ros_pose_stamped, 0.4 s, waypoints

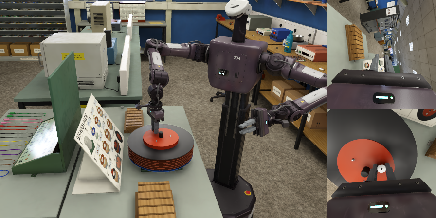R 554 -218 973, 0 -1 -100, -54 -84 0, 23. L 597 229 1142, 89 -44 -7, -6 -26 96, 16. Base. Camera 1569 450 1680, -77 -47 -44, -53 85 2
right_pose: {position: {x: 0.5540, y: -0.2182, z: 0.9726}, orientation: {x: 0.959, y: -0.283, z: 0.002, w: 0.002}}
right_gripper: {position: 0.0232}
left_pose: {position: {x: 0.5966, y: 0.2289, z: 1.1415}, orientation: {x: 0.666, y: 0.300, z: 0.432, w: 0.528}}
left_gripper: {position: 0.0156}
base: {forward: 0.0000, left: 0.0000, turn_left: 0.000}

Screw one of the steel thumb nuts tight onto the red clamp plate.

right_pose: {position: {x: 0.5514, y: -0.2175, z: 0.9709}, orientation: {x: 0.954, y: -0.300, z: 0.001, w: -0.002}}
right_gripper: {position: 0.0000}
left_pose: {position: {x: 0.5965, y: 0.2291, z: 1.1422}, orientation: {x: 0.666, y: 0.300, z: 0.433, w: 0.529}}
base: {forward: -0.0001, left: 0.0001, turn_left: 0.000}
